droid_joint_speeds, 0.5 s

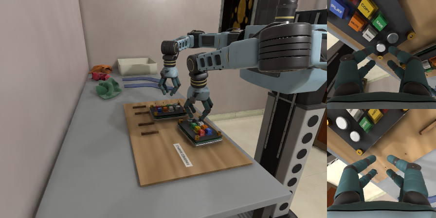R joints 89 72 -93 120 -92 87 -91, 406 -281 92, -1 0 -100, 76 -65 0, 22, tips 18 -19 131, 19 19 131, -19 19 131, -19 -19 131. L joints 96 19 -105 106 -79 68 43, 360 -30 72, -13 -16 -98, 76 -65 0, 29, tips 18 22 131, 19 -23 131, -19 -22 131, -19 22 131. Torso joints 650. Base. Camera 693 629 403, -25 -89 -39, -96 27 0

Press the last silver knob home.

[0.00, 0.00, 0.00, 0.00, 0.00, 0.00, 0.00, 0.80, 0.000, 0.000, 0.000, 0.000, 0.000, 0.000, 0.000, 0.000, 0.000, 0.000, 0.000, 0.000, 0.06, -0.25, -0.04, -0.19, -0.07, 0.10, 0.09, 0.75, 0.000, 0.000, 0.000, 0.000, 0.000, 0.000, 0.000, 0.000, 0.000, 0.000, 0.000, 0.000, 0.000, 0.000, 0.000, 0.000]
